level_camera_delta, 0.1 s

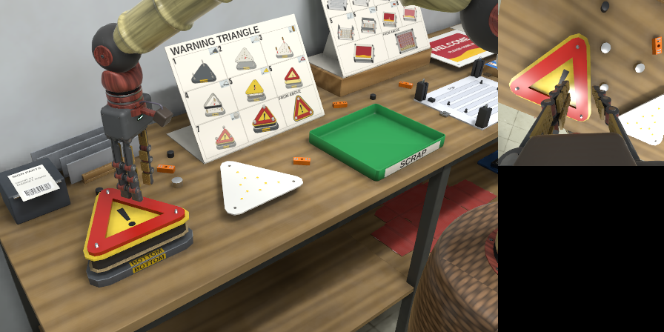R -224 586 828, 1 100 0, 41 0 91, 44. Base. Camera 709, -1 55 83, 100 1 0

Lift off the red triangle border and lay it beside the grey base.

R500516500 B500500500
